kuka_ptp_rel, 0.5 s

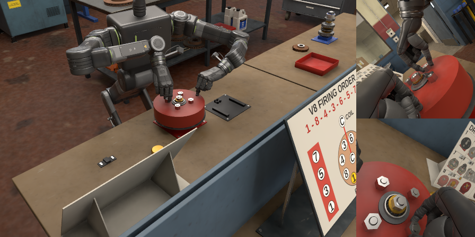R joints 108 36 -93 124 64 -97 102, 455 -114 945, 0 0 -100, 96 -28 0, 5, tips 9 33 123, 16 61 125, 7 45 63, -10 43 56, -22 42 51. L joints 79 41 -70 94 126 -50 -56, 492 23 936, 1 -49 -87, -1 87 -49, 0, tips 21 -44 81, 17 -51 125, 6 -44 74, -10 -40 66, -22 -39 60. Torso joints 217. Base. Camera 1424 -687 1639, -69 44 -58, 56 83 -3

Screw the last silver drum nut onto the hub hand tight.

R: PTP_REL {A1 2.21, A2 -3.58, A3 -2.35, A4 -2.12, A5 3.20, A6 -4.35, A7 10.44}
R: GRIP(0.0)
R: SET_thumb({thumb_x 4.3, thumb_y 1.0, thumb_z -1.3})
L: PTP_REL {A1 0.12, A2 0.11, A3 0.01, A4 0.26, A5 -0.06, A6 0.07, A7 0.20}
